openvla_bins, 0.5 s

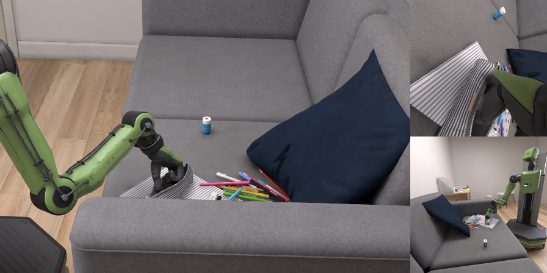R -101 155 1721, 11 99 0, 61 -7 79, 22, tips 16 21 124, 16 72 125, 6 43 71, -10 40 63. Camera 1539, 3 -85 -53

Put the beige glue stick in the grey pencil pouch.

130 92 106 124 132 126 114 127 116 129 128 141 128 128 128 131 128 128 131
